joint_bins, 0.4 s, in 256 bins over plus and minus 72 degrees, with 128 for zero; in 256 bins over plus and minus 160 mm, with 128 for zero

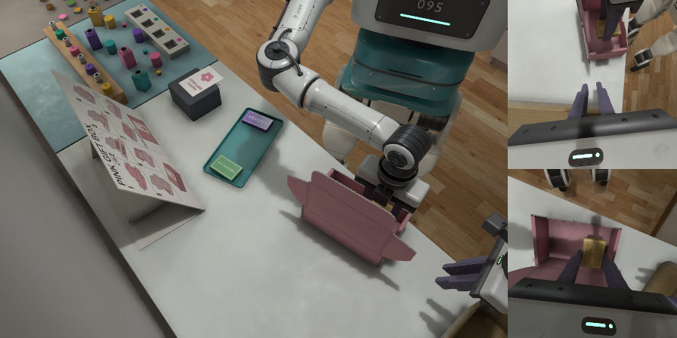R joints 83 4 -86 76 -98 91 -94, 475 34 102, 0 0 -100, 27 96 0, 49. L joints 88 28 -84 51 -74 92 -81, 583 185 157, -13 -32 -94, -96 27 4, 21. Torso joints 352. Base. Camera 932 -30 910, -49 -25 -84, -39 92 -5

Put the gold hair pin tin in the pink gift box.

120 127 122 125 122 119 127 94 128 128 128 128 128 128 128 41 128 128 128 128
